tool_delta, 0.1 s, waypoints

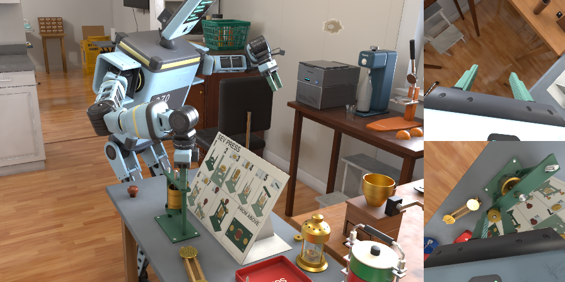R -74 568 1128, 0 100 0, 4 0 100, 27. L 308 419 1822, 44 87 -22, -45 0 -89, 70. Base. Camera 765, 1 35 94, 100 -2 0

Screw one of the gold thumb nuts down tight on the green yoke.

R500500499500500511490 L500501500 B500500500
